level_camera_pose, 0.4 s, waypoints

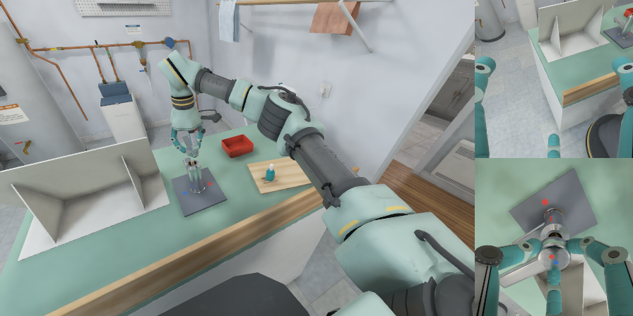R -147 358 492, 0 100 0, -54 0 -84, 35, tips 0 -26 145, 22 13 146, -22 13 146. L -532 226 -125, -11 51 86, 85 -40 35, 142, tips 0 82 147, 71 -41 147, -71 -41 147. Base. Head -25 39. Camera 556, 0 63 78, 100 0 0
R463590373500600500446500416035t500500500i500500500m500500500 L367557219489551586585460535142t500500500i500500500m500500500 B500500500 E500500

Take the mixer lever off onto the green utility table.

R488599385500600500446500416020t500525487i468482479m533481478 L367556219489551586585460535142
